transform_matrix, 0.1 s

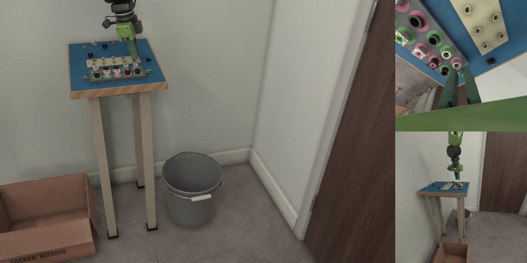R 926 -105 843, 9 -16 -98, 92 40 2, 14. Camera -46 -848 1401, 73 37 -58, 47 -88 4
matrix: -0.394 0.915 0.086 0.926 0.901 0.403 -0.159 -0.105 -0.180 0.015 -0.983 0.843; gripper: 0.014

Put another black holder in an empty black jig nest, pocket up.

matrix: -0.460 0.876 0.145 0.971 0.843 0.482 -0.240 -0.101 -0.280 0.012 -0.960 0.841; gripper: 0.028
